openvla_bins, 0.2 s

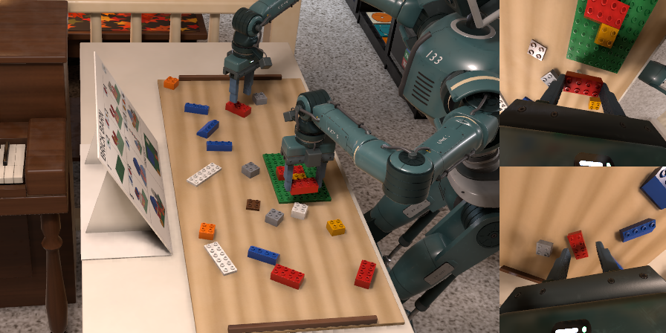R -25 -193 2148, -9 81 58, -61 42 -68, 48. L 122 38 1843, -7 81 58, 96 -9 25, 62. Base. Camera 1189, 9 -80 -59

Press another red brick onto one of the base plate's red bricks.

123 128 139 130 124 126 112 125 120 151 127 135 134 123 128 128 128
